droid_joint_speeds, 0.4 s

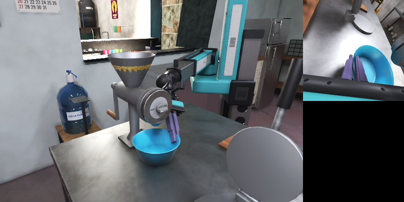R joints -68 87 169 41 -50 98, 244 842 53, -23 76 -61, 77 53 36, 7. Torso joints 627. Camera 242 1463 445, 14 -92 -36, -99 -14 -1

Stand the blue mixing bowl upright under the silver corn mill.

[0.00, 0.00, 0.003, -0.02, -0.01, 0.02, 0.63, 0.000]
